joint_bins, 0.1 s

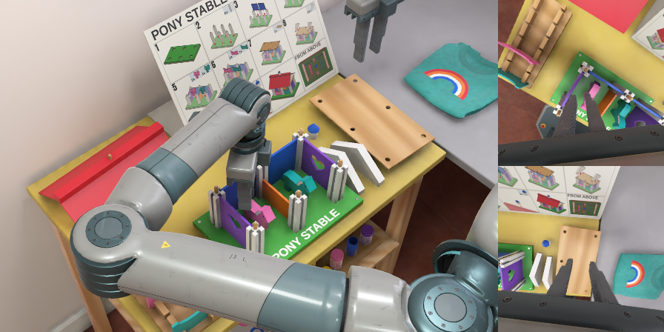R joints 90 52 -83 103 -89 97 -121, 598 -313 914, 0 0 -100, -13 -99 0, 37. L joints 92 35 -94 116 90 -87 -62, 529 129 861, 0 -1 -100, 60 -80 0, 19. Torso joints 615. Base. Camera -26 666 1908, 45 -44 -78, -70 -71 0

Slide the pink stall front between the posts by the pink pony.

128 128 128 128 128 128 128 74 129 135 126 130 127 130 138 37 129 128 128 128
